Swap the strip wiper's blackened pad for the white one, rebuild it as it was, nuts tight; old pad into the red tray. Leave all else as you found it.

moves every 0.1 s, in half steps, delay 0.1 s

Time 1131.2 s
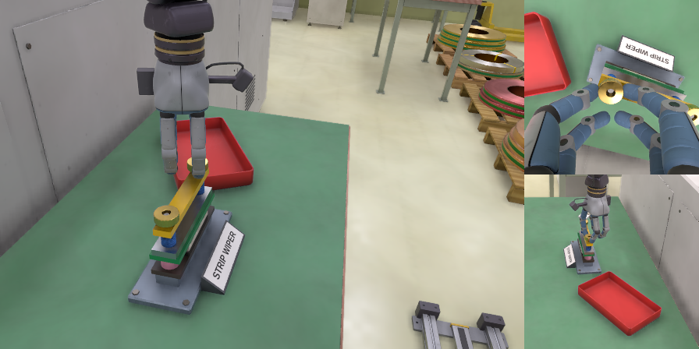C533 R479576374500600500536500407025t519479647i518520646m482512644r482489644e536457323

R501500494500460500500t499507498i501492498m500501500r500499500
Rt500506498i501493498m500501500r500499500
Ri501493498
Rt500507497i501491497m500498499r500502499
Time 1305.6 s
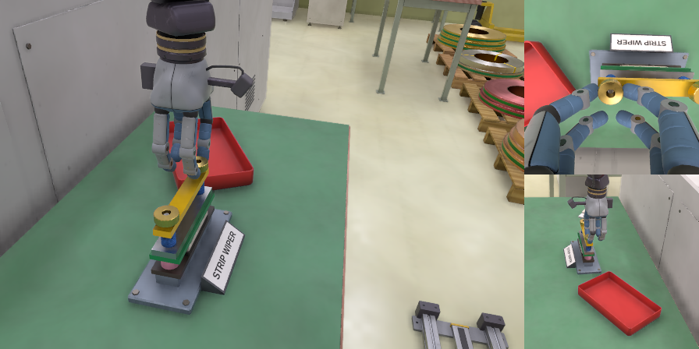C533 R479576376500600500498500400025t519479647i518520647m482513645r482487644e535458324

R505500487500416500500i501493498m500501500
R505500491500446500500t499507498i501490497m500499499r500502500
R502500496500474500500i501490497m500498499
Rt500508498i501490497
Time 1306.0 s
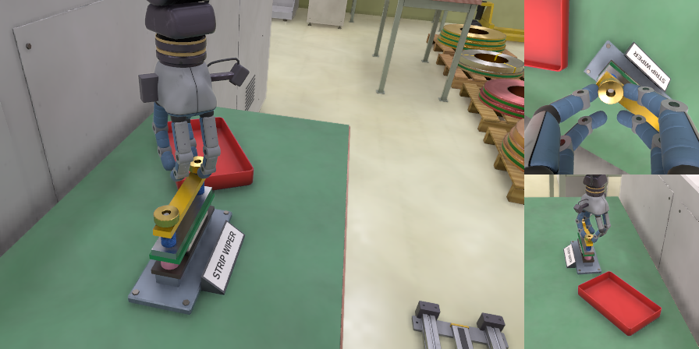C533 R480576373500600500557500418025t519479647i518520647m482514644r482487644e536457322

Rt500508497i501490496m500498499r500502499
Rt500509497i501488496m500497499r500503499
R500500500500504500500t500505498i501494498m500499499r500501499
R500500500500508500500t499500500i500500501m500501500r500499500
R498500502500520500500t500499500i500501500m500502501r500498501
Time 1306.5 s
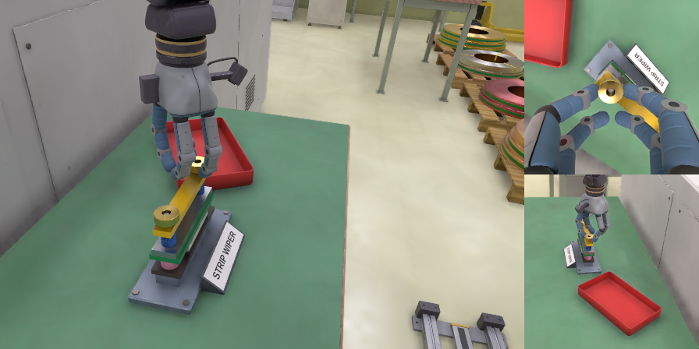C533 R480576373500600500556500417025t519479647i518520646m482511643r482489643e536457322

R496500504500534500500t500499500i500501500m500503501r500497501
R497500508498558500500t500499500i500501500m500503501r500497501
R498500514498586500500t500499500i500501500m500503500r500497500
R500500516498606500500t500495500i500505500m500506501r500494501
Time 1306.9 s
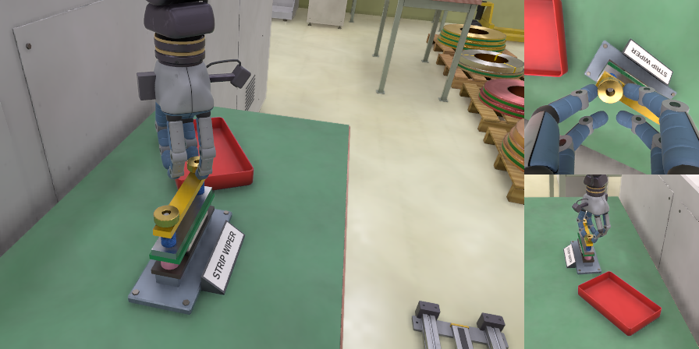C533 R479576374500600500529500404029t518477647i518522647m482514644r482486644e536457323

R500500516500614498500t500494500i500507500m500511502r500488502
R504500518500614498500t500496500m500511502r500489502
R508502517500614500500r500491501
R512500515498614500500i500501500m500505501
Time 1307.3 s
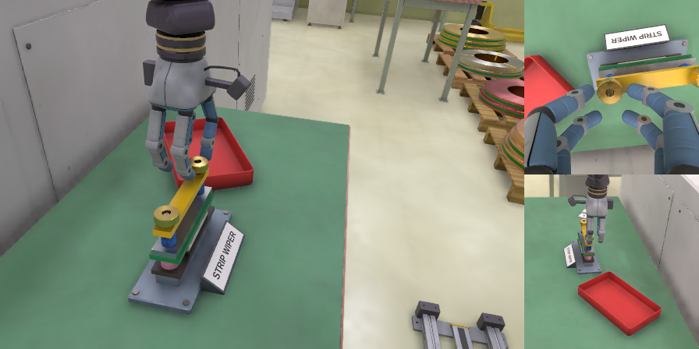C533 R479576377500600500461500408039t518472647i518527647m482523646r482477646e535458325

R513500511498614500500t500500499r500497500
R515500508498614500500
R517500504500614500500m500501500
R516500502500614500500
